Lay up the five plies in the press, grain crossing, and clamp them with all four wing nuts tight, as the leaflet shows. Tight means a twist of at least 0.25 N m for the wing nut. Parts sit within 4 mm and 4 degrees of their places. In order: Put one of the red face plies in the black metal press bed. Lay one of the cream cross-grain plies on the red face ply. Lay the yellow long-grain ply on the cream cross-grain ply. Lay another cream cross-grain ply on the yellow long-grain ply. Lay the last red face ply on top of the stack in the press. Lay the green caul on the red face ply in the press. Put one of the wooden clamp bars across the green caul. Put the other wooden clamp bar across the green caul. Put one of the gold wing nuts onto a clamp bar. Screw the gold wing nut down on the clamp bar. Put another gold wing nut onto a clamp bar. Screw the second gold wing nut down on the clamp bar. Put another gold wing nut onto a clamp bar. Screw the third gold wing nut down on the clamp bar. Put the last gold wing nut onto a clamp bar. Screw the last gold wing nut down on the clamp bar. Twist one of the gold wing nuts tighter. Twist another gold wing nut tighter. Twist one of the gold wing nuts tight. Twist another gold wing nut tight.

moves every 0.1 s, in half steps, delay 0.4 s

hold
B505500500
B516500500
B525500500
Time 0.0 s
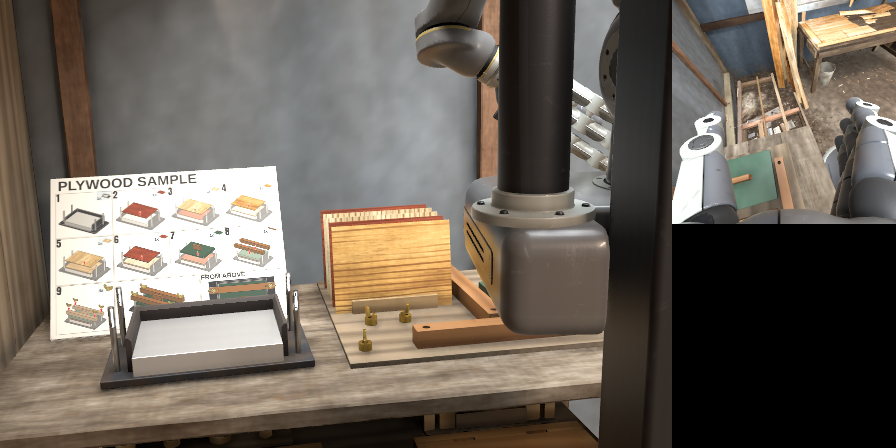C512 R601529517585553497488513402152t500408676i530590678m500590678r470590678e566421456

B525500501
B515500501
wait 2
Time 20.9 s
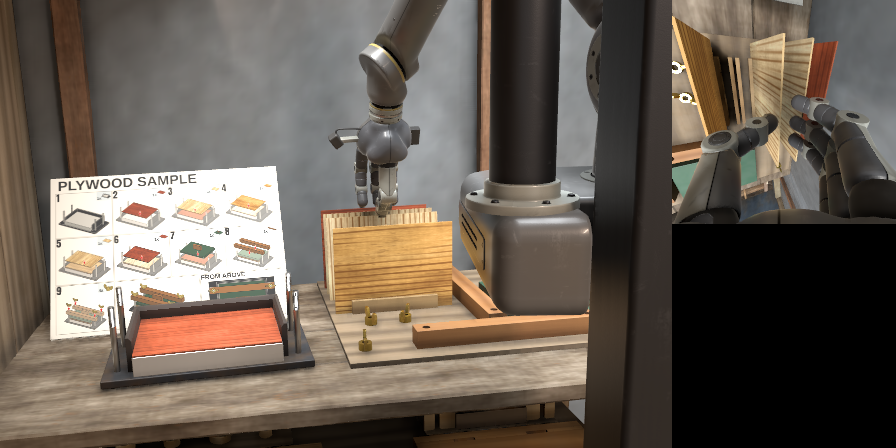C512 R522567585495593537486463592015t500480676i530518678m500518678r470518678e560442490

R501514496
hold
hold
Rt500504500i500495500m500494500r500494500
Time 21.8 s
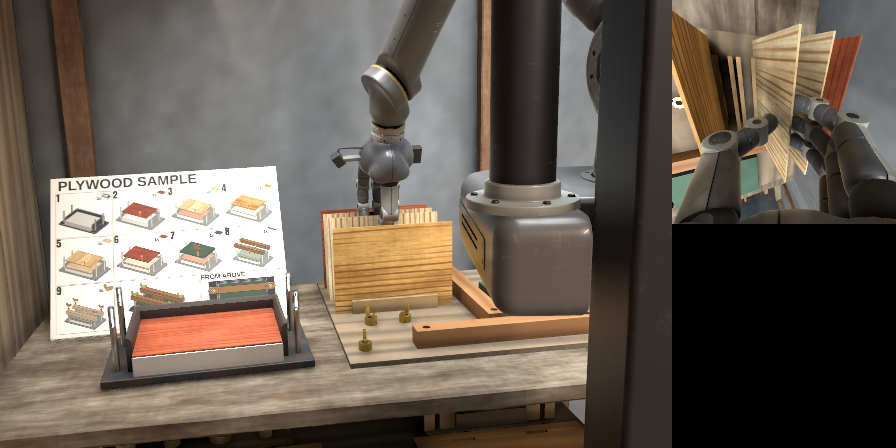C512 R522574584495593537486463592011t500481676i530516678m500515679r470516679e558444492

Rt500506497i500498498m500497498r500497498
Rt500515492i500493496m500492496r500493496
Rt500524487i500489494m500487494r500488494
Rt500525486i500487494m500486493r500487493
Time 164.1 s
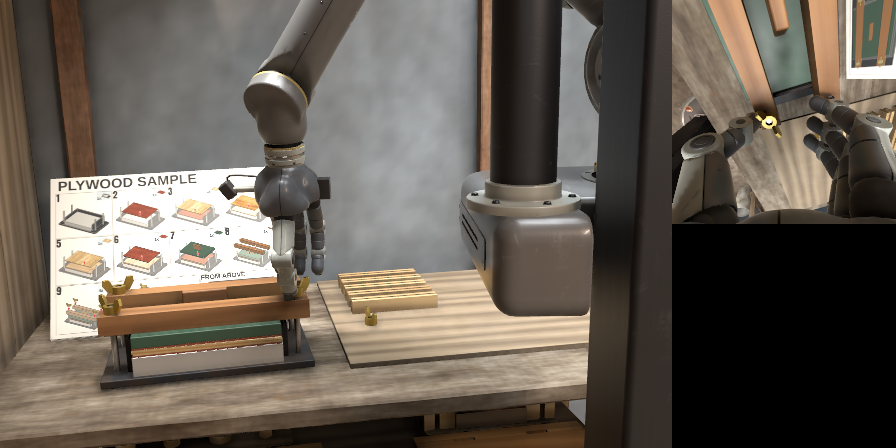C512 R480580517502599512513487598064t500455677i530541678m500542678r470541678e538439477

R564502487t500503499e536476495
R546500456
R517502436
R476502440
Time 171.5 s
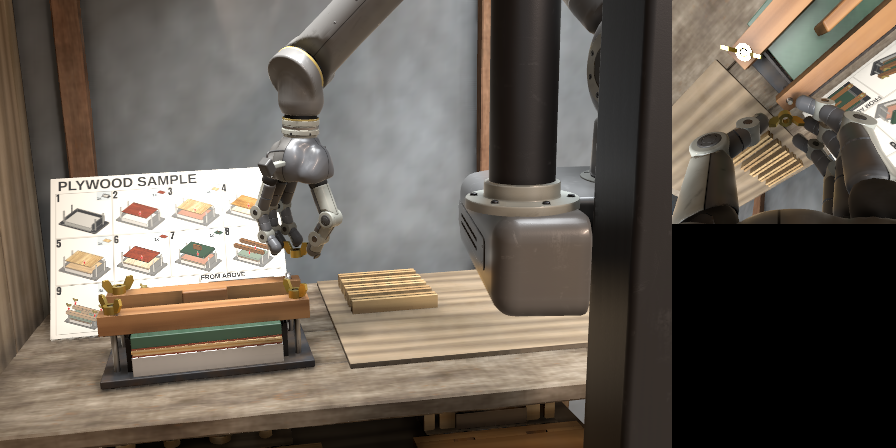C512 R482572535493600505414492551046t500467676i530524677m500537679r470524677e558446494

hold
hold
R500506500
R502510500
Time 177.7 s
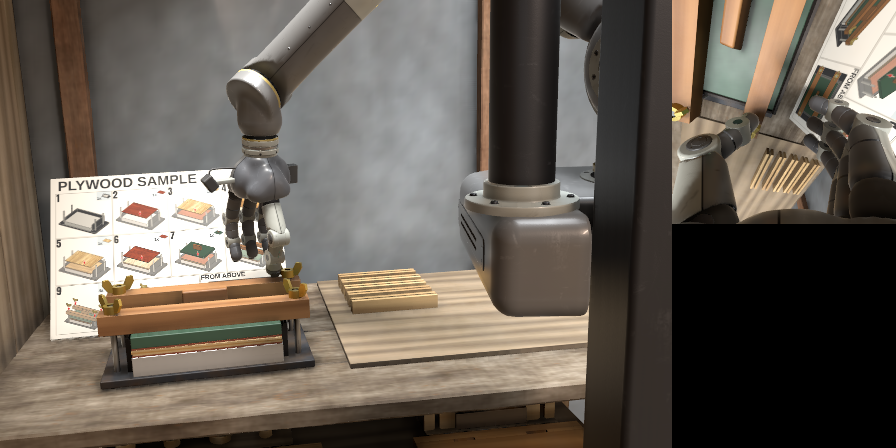C512 R468579546495599510452488587066t500453676i530541678m500542678r470541678e543457496

R499502436
R462502447
R444502476t500497500
R438500512e467534510
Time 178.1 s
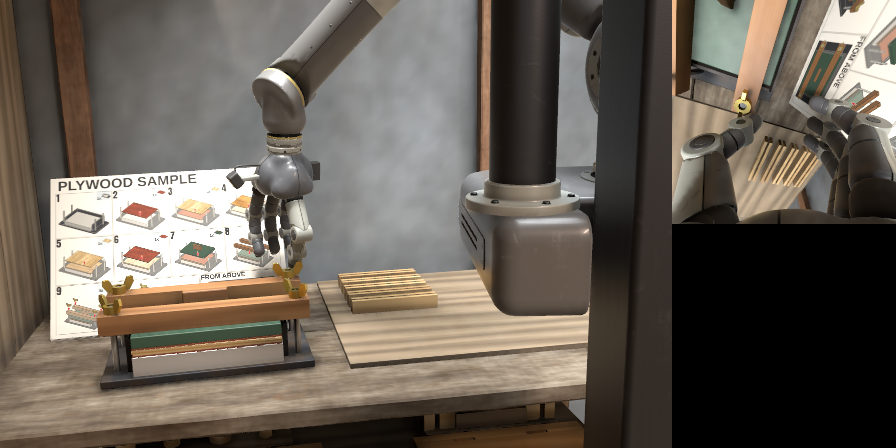C512 R478579548494599511452488587060t500459676i530541678m500542678r470541678e549453495

R459500543t500499500
R490500559
R526500554t500502500
R554500534t500503500
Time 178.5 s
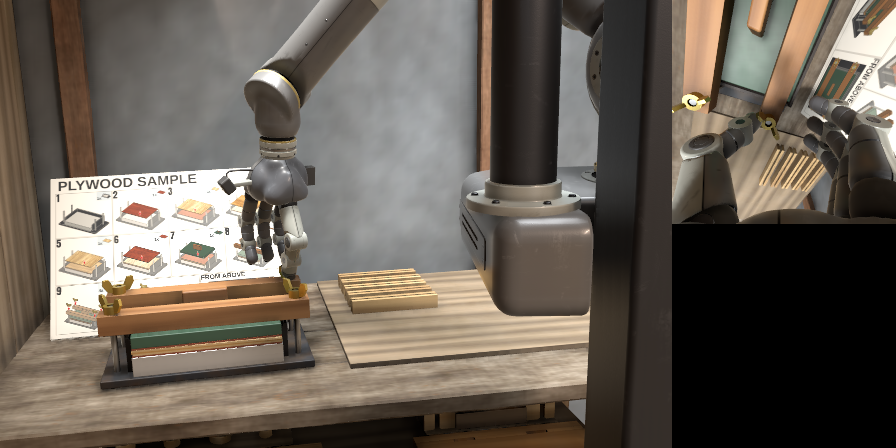C512 R472580539494599511452488587064t500455676i530541678m500542678r470541678e543453493

R565500503t500503500
R556502467
R526502442
R489502436t500497500
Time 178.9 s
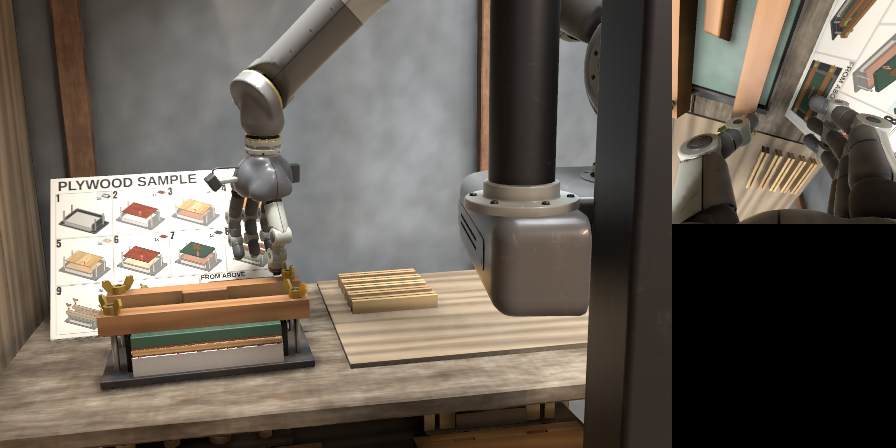C512 R469580548494599510452488587065t500454676i530541678m500542678r470541678e543457496

R458502455
R440500486t500496500
R443500517
R464500548
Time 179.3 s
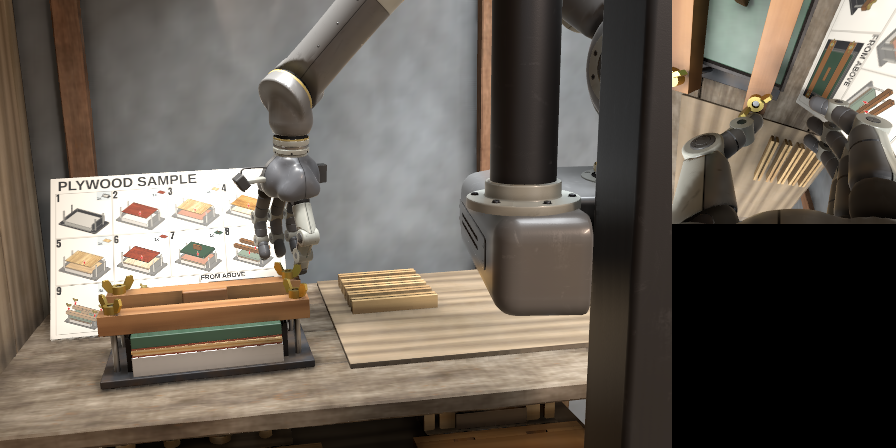C512 R480580543494599511452487587060t500459676i530541678m500542678r470541678e548450493

R498500559e503534523
R532500552t500503500e526514522
R556500526t500504500
R563500493
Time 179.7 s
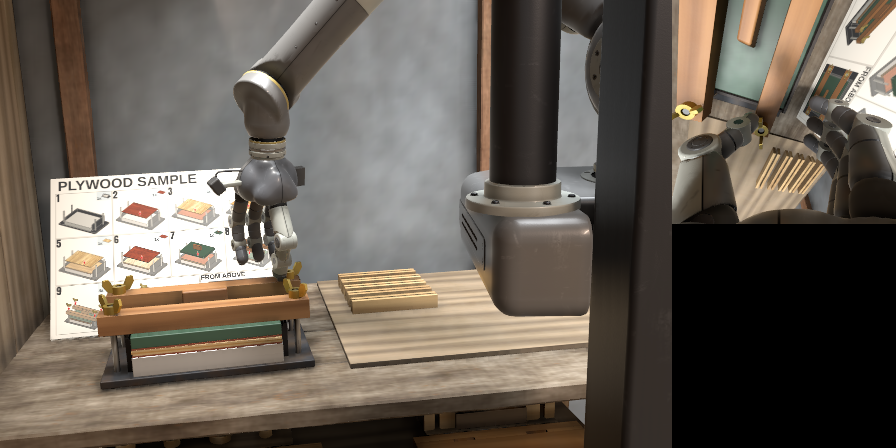C512 R470580540495599511452488587065t500454676i530541678m500542678r470541678e543453493

R550502476t500501500
R524502481
hold
Rt500497501
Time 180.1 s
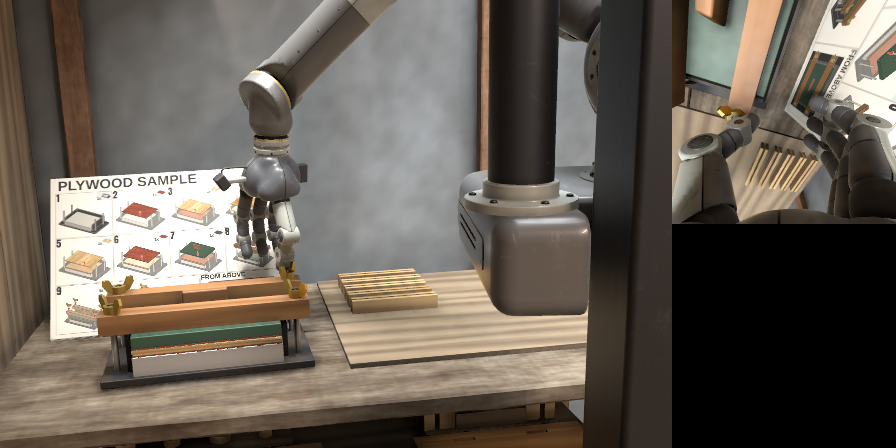C512 R473580550494599510452488587063t500456676i530541678m500542678r470541678e546457497

hold
hold
Rt500497500
Rt500504500i500496500m500495500r500496500
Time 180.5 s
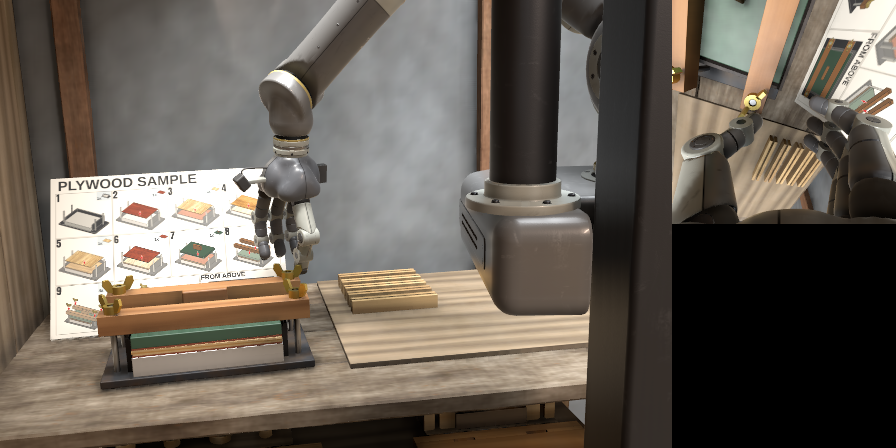C512 R480580547494599511452488587060t500459676i530541678m500542678r470541678e550452495

R500488500495500497500t500511500i500488500m500488500r500488500
R500474502489500494500t500511500i500488500m500488500r500488500
R499468504487500493500t500504499i500498499m500498499r500498499
R500470502487494493500t500513497i500494499m500494499r500494499
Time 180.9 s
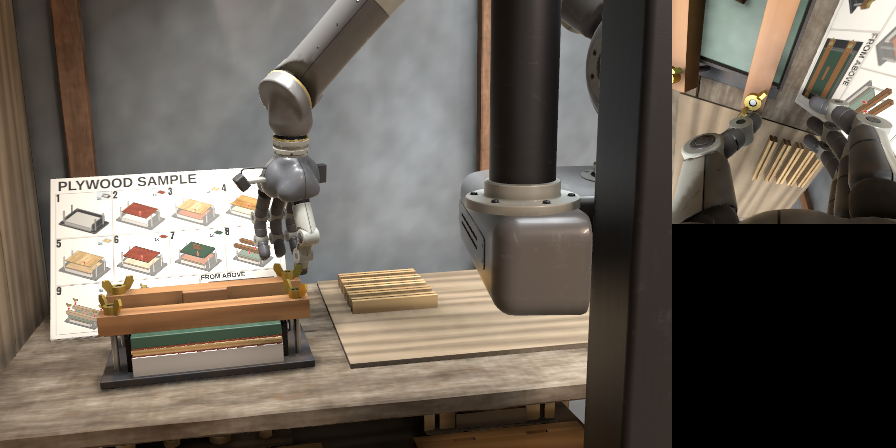C512 R480580547494599511452488587061t500458676i530541678m500542678r470541678e550452495

R498482500491462494500t500504499i500498500m500497500r500498500
R498494500496428497500t500511497i500493499m500493499r500493499
R502500502500412500500t500497501i500500501m500499500r500499500
R502500500500410500500r500500501
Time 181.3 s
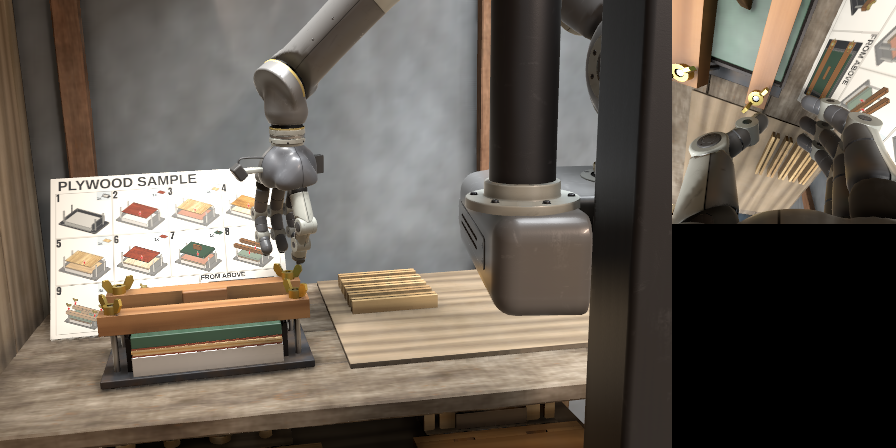C512 R480575547498600503451497587042t500467676i530532678m500532678r470532678e549454496

R500500498500410500500t500495502e518514514
R500500500500410500500
R502500500500410500500
R500500498500416500500
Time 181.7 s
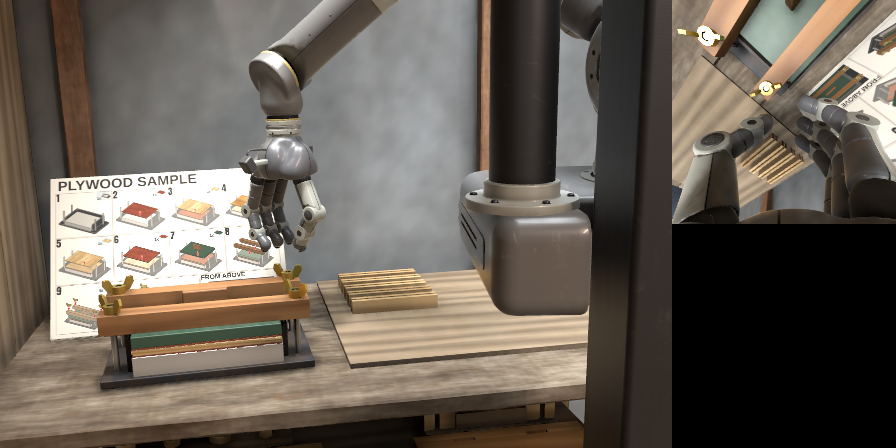C512 R480573547500600500413500549031t500473674i530528678m500527677r470527677e551456499

R498502481500438500500
R497502467500462500500
R498500461502472500500
R498502461500474500500
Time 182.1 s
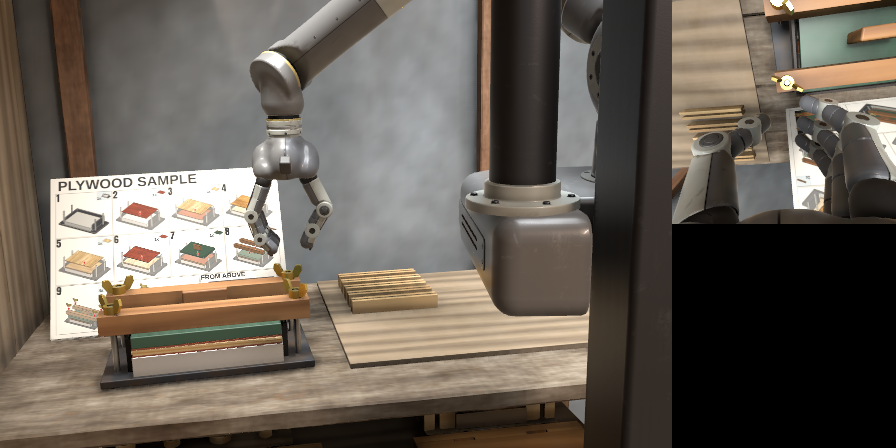C512 R480573547500600500402500482035t500470676i530529678m500528678r470528678e555459501

R497504465500478500500
R497506473500482500500
R499504484500488500500
Re503504505
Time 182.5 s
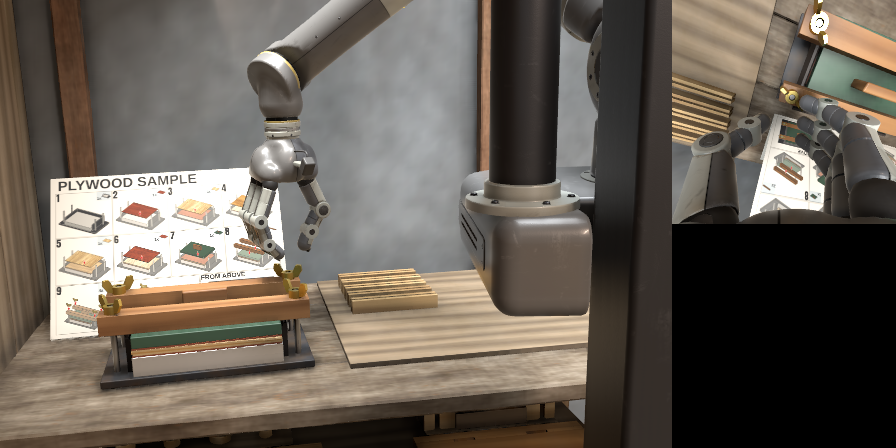C512 R479574540500600500412500452035t500470676i530529678m500528678r470528678e556456500

hold
hold
R500510498500512500500t500504500i500495500m500497501r500495500
R500522498500520500500t500505500m500496501
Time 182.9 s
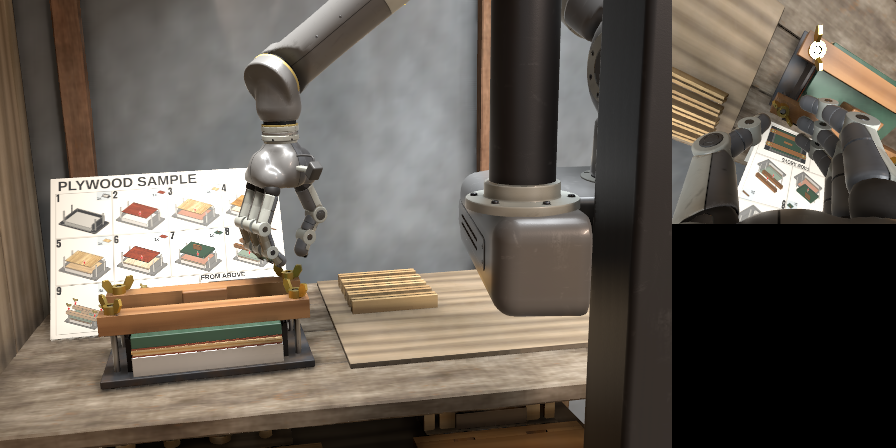C512 R479574535500600501418500442035t500470676i530529678m500528678r470528678e557455500

R500524500498514500500m500495500
R502520502500506500500t500503499i500498499m500498499r500498499
R502520500t500500501i500499500m500499500r500499500
R500518498500508500500t500501500
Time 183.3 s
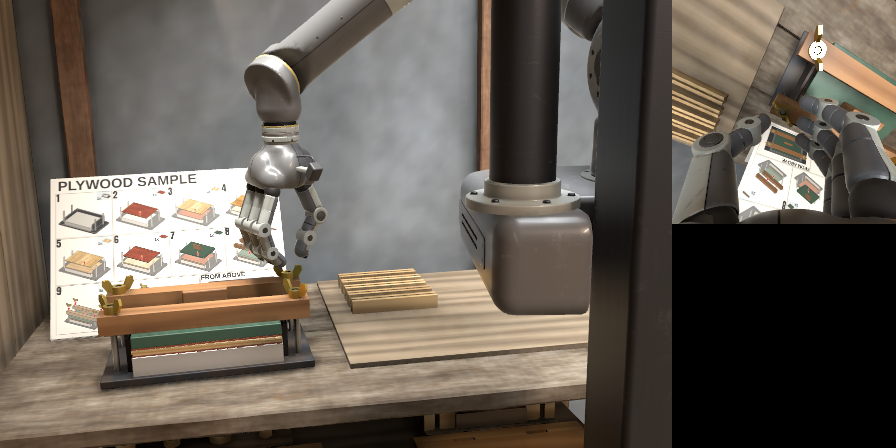C512 R479576535500600500415500447033t500471676i530527678m500527678r470526678e556456500

R500510500500542500500
R500504500500578500500m500499500
R500500500500594500500e488490489
R500498498500598500500
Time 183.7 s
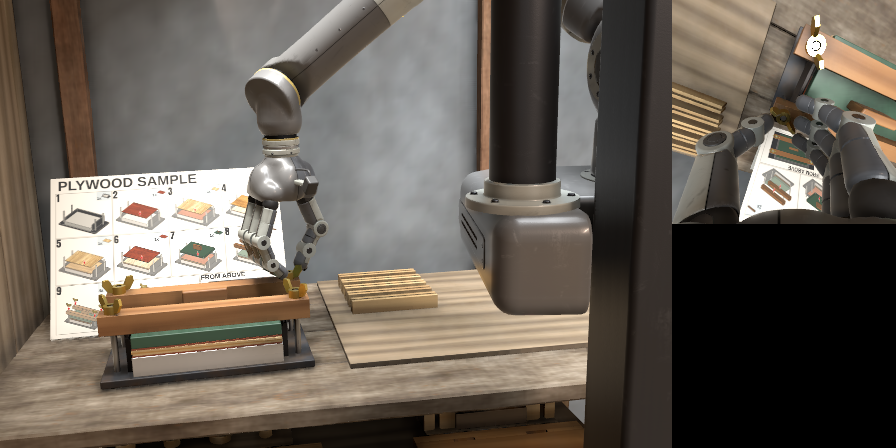C512 R479581535500600500412500452027t500474676i530524678m500524678r470523678e555459501

R500498498500600500500
R498498498500602500500
R500500498500602500500
R500500498500602500500e484488487
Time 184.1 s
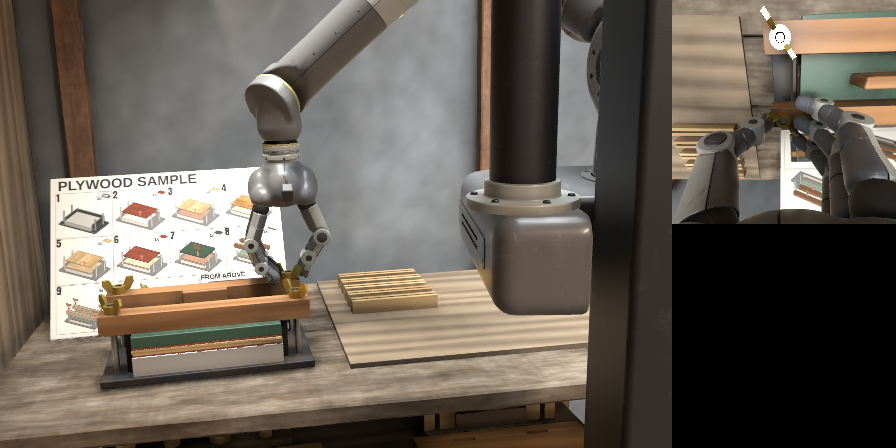C512 R479582535500600500400500509026t500474676i530523678m500523678r470523678e552457499

R498498498500602500500
R498498498500602500500
R498500500502604500500
R498498500502604500500
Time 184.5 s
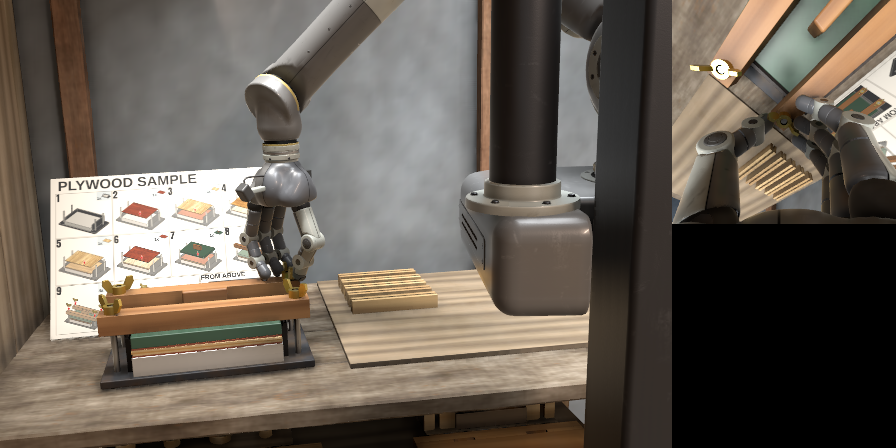C512 R479582535500600500429500570026t500474676i530523678m500523678r470523678e548454496

R498498500500604500500e481490482
R498500500500602500500m500498499
R498498500502570500500m500497499
R498498500502528500500t500501500
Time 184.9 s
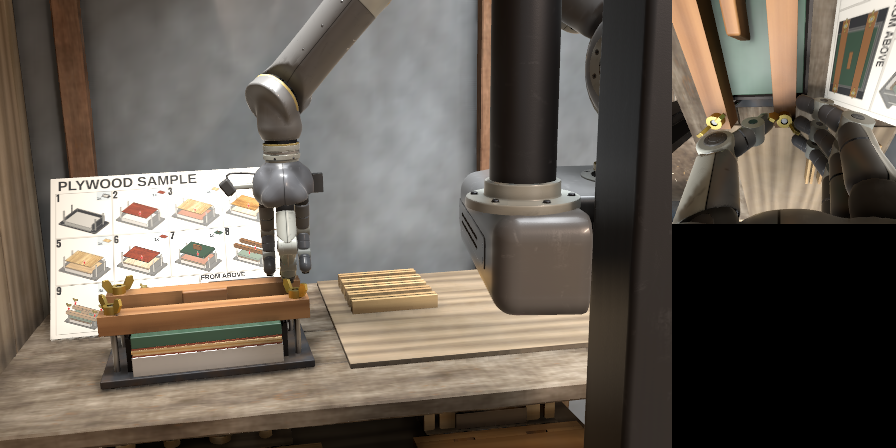C512 R479582535500600500510500600027t500474676i530523678m500524679r470523678e542451491

hold
Rm500495498
R500498502500506500500
R500498502500534500500m500494498
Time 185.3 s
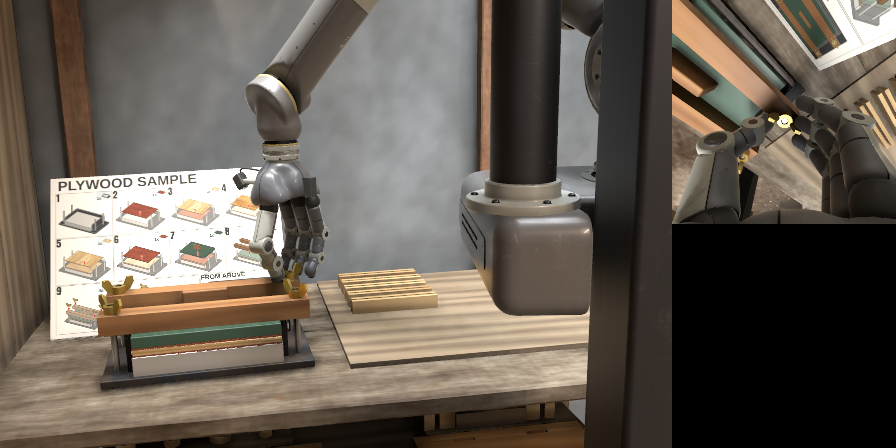C512 R479582535500600500563499577028t500474676i530523678m500526679r470523678e539450488

R500498500500566500500
R500498500500556500500m500494498
Rm500493498
R500498500500508500500
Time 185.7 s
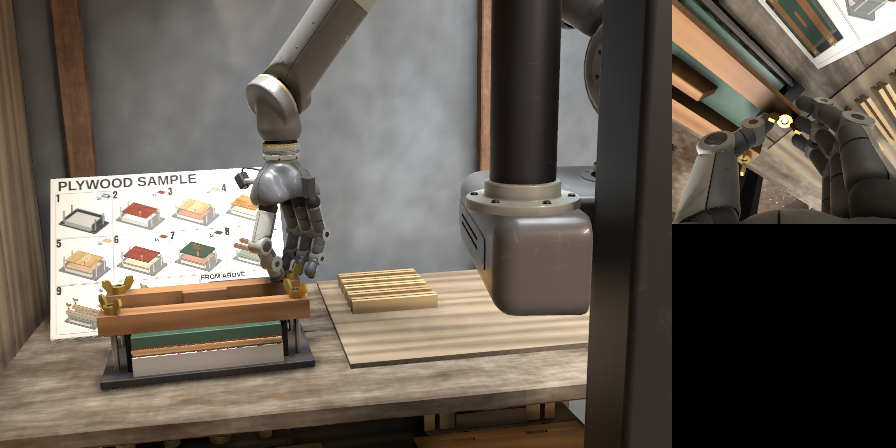C512 R479582535500600500566500575028t500474676i530523678m500525678r470523678e538449488

hold
R498498500500510500500m500492498
R500498500500536500500
R500498500500568500500
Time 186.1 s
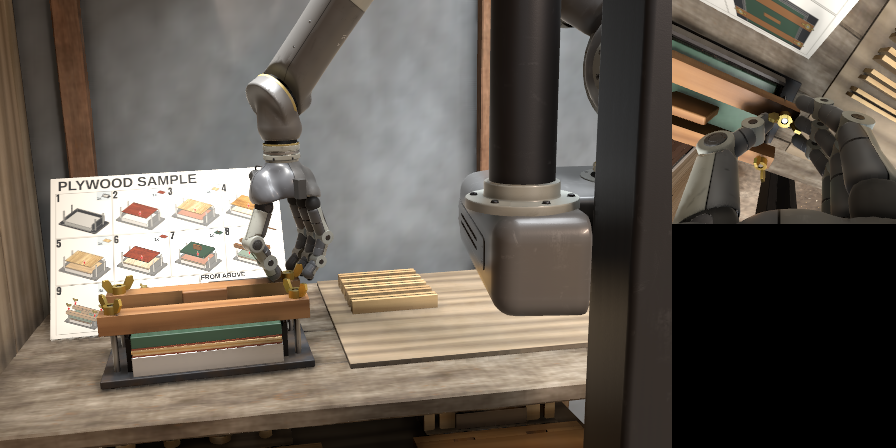C512 R479582535500600500584500554028t500474676i530523678m500525678r470523678e537449486

R498498500500560500500t500502499m500491497e487500491
Rt500503499
hold
hold
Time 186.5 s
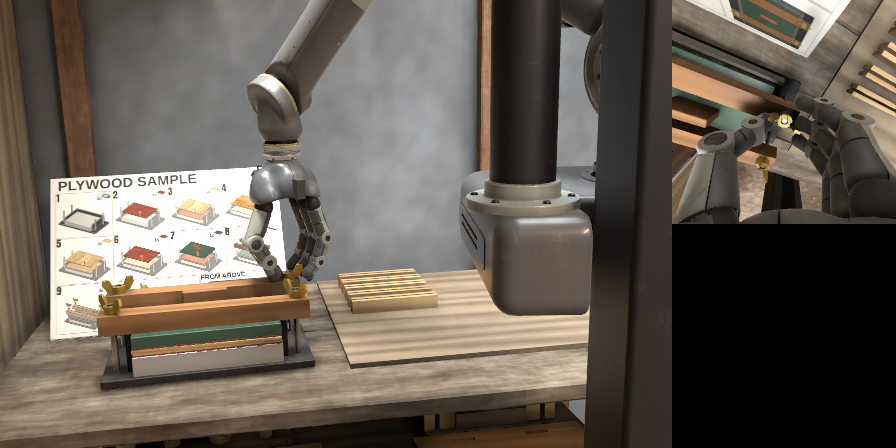C512 R479582535500600500592500539028t500474676i530523678m500525679r470523678e535448485

R500498500500544500500m500490497
R500498500500576500500
R500498500498556500500t500504499
R500498500498526500500m500489497
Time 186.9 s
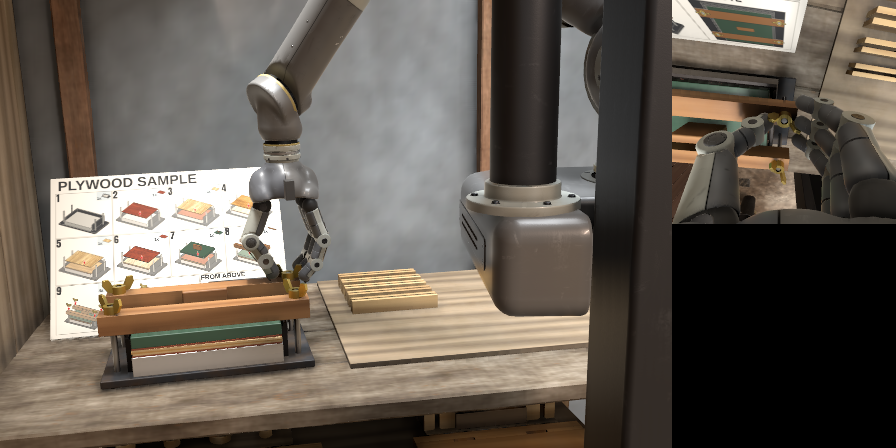C512 R479582535500600500597500524028t500474676i530523678m500525679r470523678e535448485

Rm500488496
Rt500505499
R500500500500510500500t500501499i500504500m500492496r500504500
R500498500500498500500t500499499i500505500m500493496r500505500
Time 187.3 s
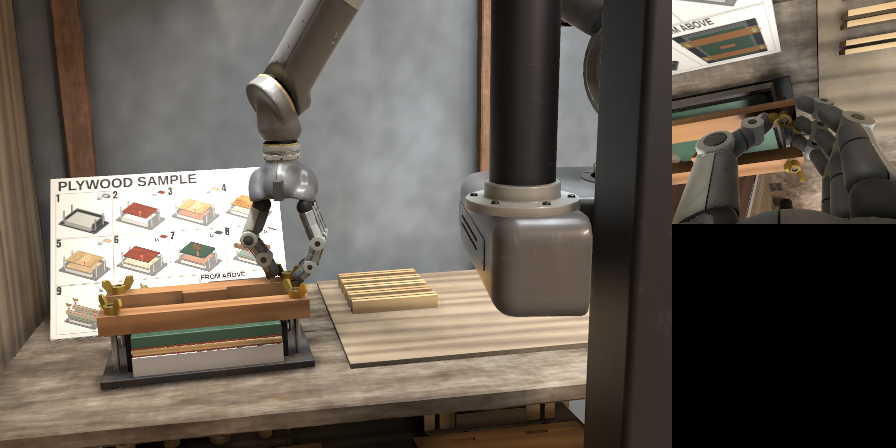C512 R479582535500600500600500493029t500473676i530523678m500526679r470523678e532448482

R500496500500488500500t500498499m500494497
R498482500500492500500t500498499m500495497
R498464500t500497500m500496498
R500456498m500498498
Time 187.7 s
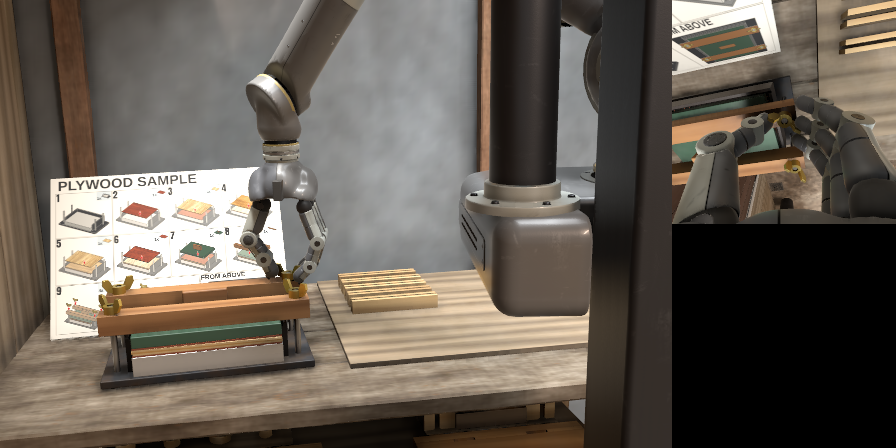C512 R479582535500600501600500496029t500473676i530525678m500525678r470525678e533448483

R500462498498496500500
R500480500498458500500m500505502
R502496502500420498500m500506503
R502500500500404500500e526506524
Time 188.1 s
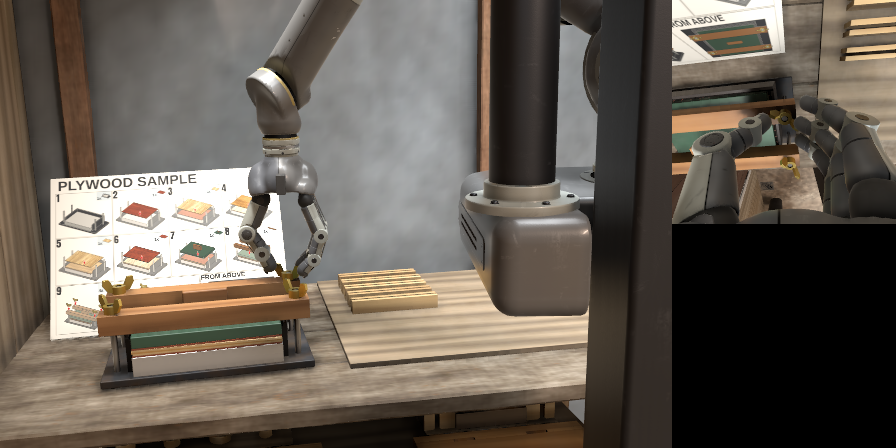C512 R479577535500600501600500502029t500470675i530528678m500522676r470528678e534445481

R500500498500400500500m500503501
R502500500500402500500
R500500500498402500500
R500500500498402500500
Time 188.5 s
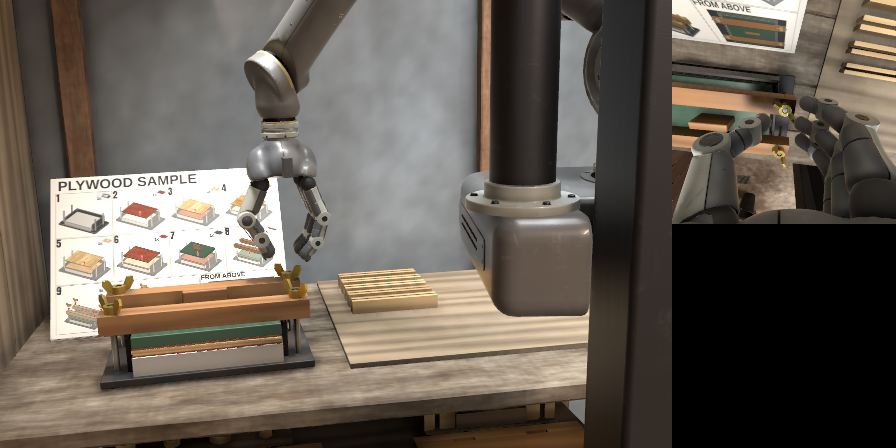C512 R479573535500600501591500542033t500470675i530528678m500526678r470528678e539444483

R500500500500402500500e526512522
R500500498500400500500
R502500500500400500500
R500500500500402500500
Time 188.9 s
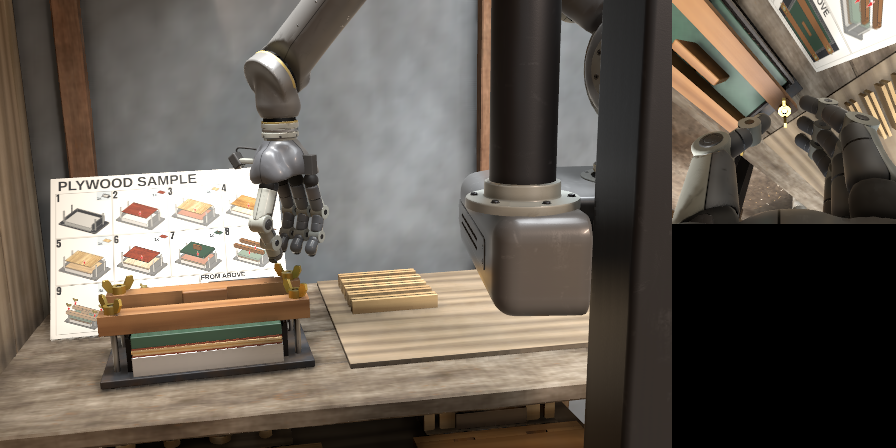C512 R479573535500600500536500593035t500470675i530528678m500528678r470528678e543446488

R495500497500408500500
R469500481498430500500
R442500466500454500500
R425500458500466500500
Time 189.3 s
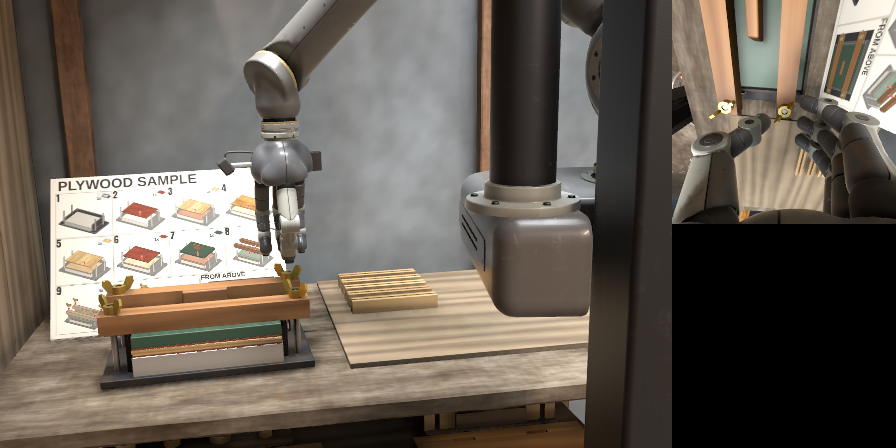C512 R479573535500600500470500595035t500470675i530528678m500528678r470528678e548448491

R423500456500468500500
R427502458500468500500e458524495
R429500459500468500500e458526495
R429500459500468500500
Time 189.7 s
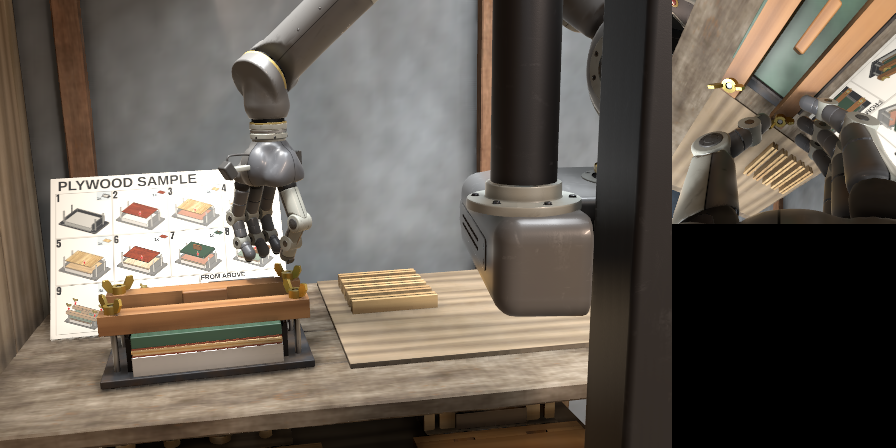C512 R470573530500600500422500563035t500470675i530528678m500528678r470528678e544452492

R427500458502468500500
R427500458502468500500
R427502457500468500500
R427502458500468502500
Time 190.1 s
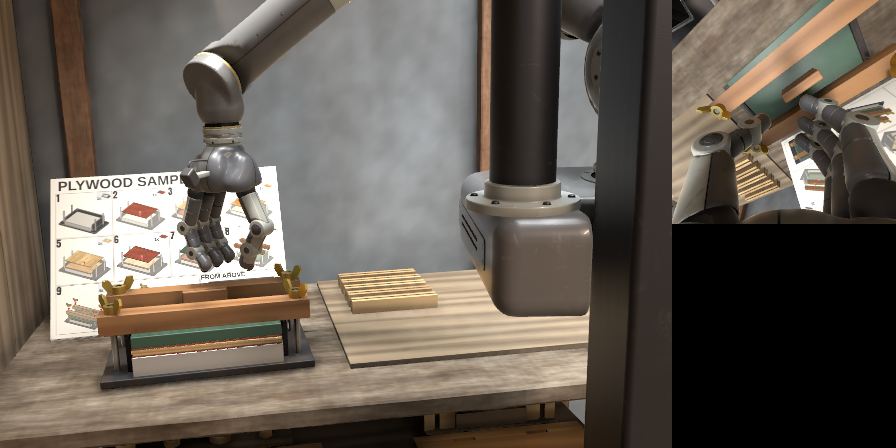C512 R454573520500600500409500542035t500470675i530528678m500528678r470528678e534457490

R427500458500468502500
R427498458500466500500
R429500459502468500500
R434504462502472502500
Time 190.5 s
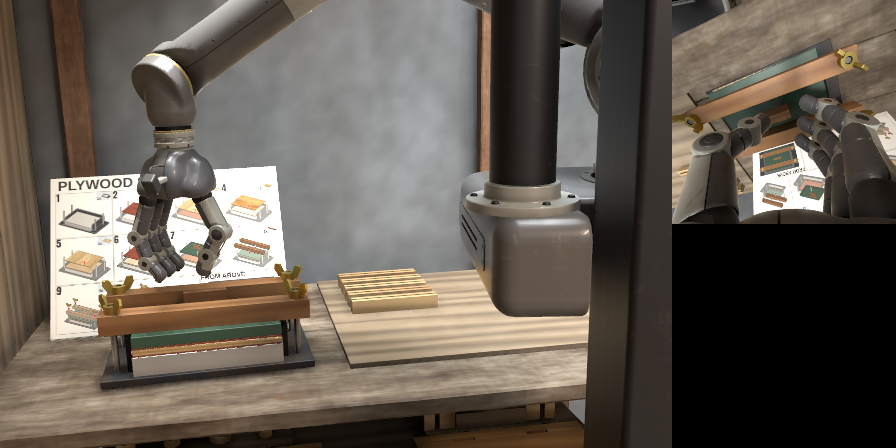C512 R438574511501600500402501518035t500470675i530528678m500528678r470528678e522464486

R445506468500476502500
R469504481500484500500
R491502494
hold
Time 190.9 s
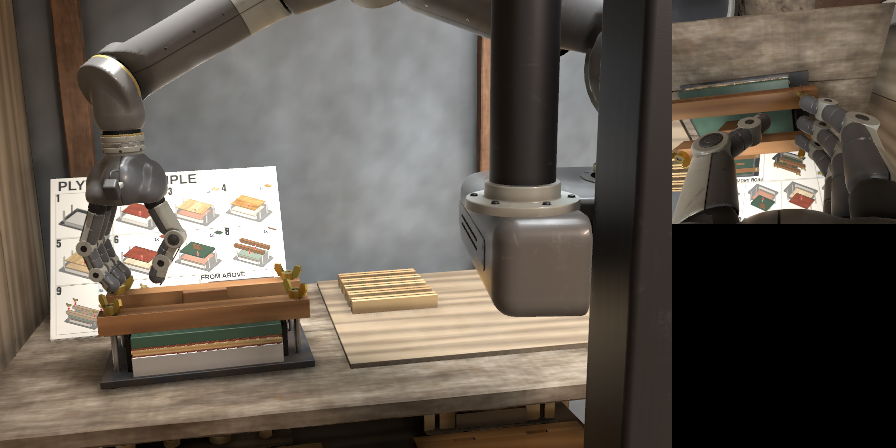C512 R422574501501600500400501493035t500470675i530528678m500528678r470528678e511472479

hold
hold
hold
R498500500
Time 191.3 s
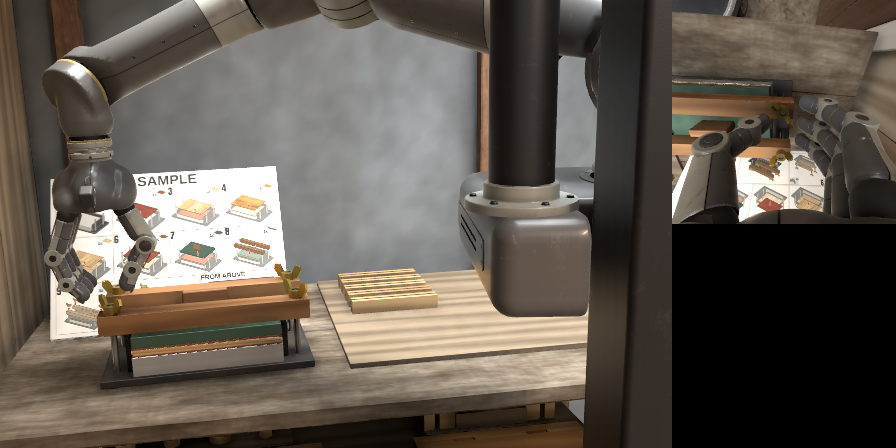C512 R416575498501600500401501483035t500470675i530528678m500528678r470528678e507475477

hold
hold
hold
hold
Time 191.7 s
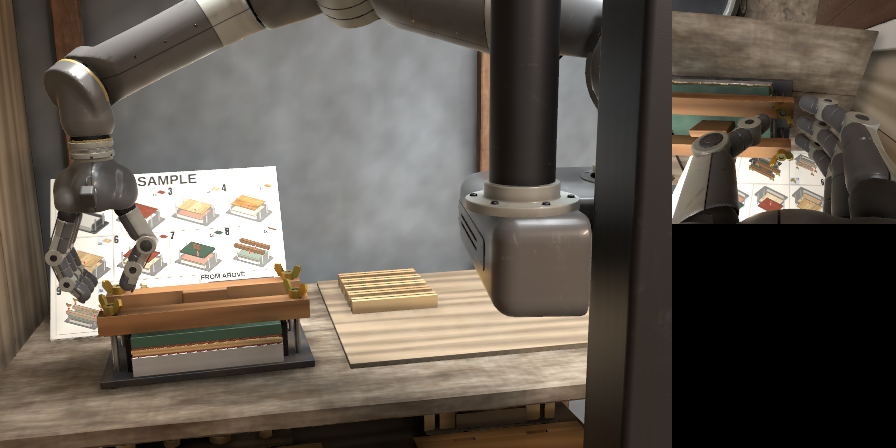C512 R416575498500600500401500483035t500470675i530528678m500528678r470528678e507475477

R502510500t500504501i500495500m500495500r500495500
R504520501
R502524500t500504500
R500520500t500503499i500497499r500498499
